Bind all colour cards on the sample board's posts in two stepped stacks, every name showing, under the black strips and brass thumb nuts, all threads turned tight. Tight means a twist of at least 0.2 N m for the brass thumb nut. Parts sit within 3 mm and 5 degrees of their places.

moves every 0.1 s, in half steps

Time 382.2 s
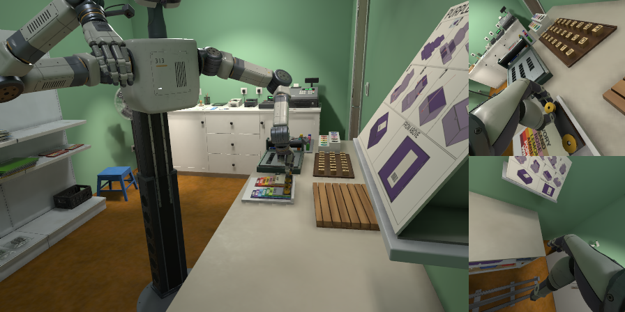C517 R431510442500600500564500423096t515488623i521606624m504606625r487607622l472604602e346507459 L558626583500600500466500406018t515470624i524437625m506437625r490457556l478458551e553530625

hold
L499500502
hold
L499500502500526500500
L502502501500570500500
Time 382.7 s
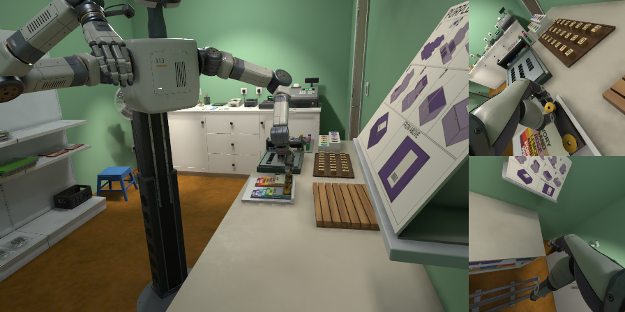C517 R431510442500600500564500423096t515488623i521606624m504606625r487607622l472604602e346507459 L558626583500600500461500408018t515470624i524437625m507437625r490457556l478458551e553530625

L502502501500604500500
L500500500500618500500
L500498500500620500500e491460558
L500498500498620499500
L501498498498620499500
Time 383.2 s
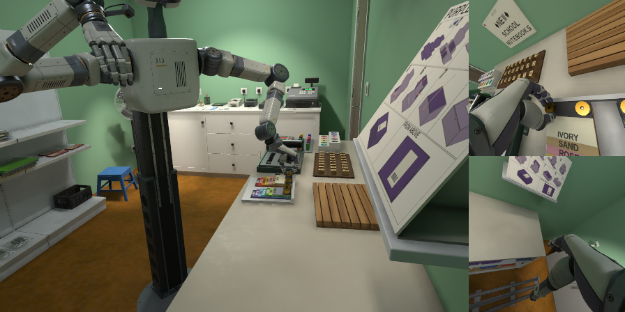C517 R431510442500600500564500423096t515488623i521606624m504606625r487607622l472604602e346506459 L558626584500600500402500482018t516470624i524437626m507437625r490457556l478458551e551522638

L501498498498620499500
L501498498498620499500
L502498497498620499500
L501498498500606500500
L501498498499576502500
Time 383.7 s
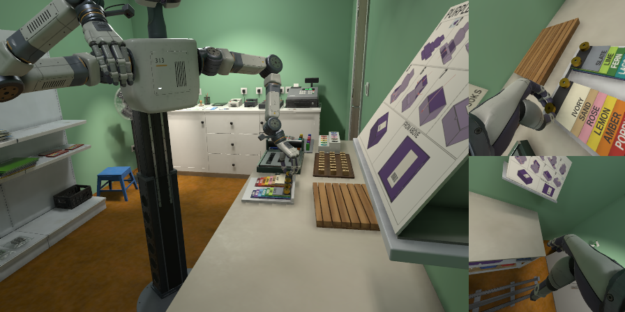C517 R431510442500600500564500423096t515488623i521606624m504606625r487607622l472604602e346507459 L558626584500600500434500575018t516470624i524437625m506437625r490457556l478458551e545512651

L499498497499556502500
L499498497497546501500
L500498496497546501500
L499498494500540500500
L497498493500528500500e495506504
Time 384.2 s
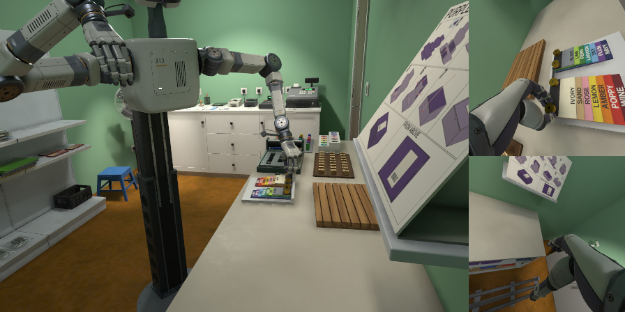C517 R431510442500600500564500423096t515488623i521606624m504606625r487607622l472604602e346507459 L559626584500600500472500596018t516470624i524437625m506437625r490457556l478458551e544511653

L498498496500516500500e493508507
L499500497500512500500
L498500496500510500500e492510505
L499500497499510502500e488514511
Re498498503 L500500500497510501500e481520519
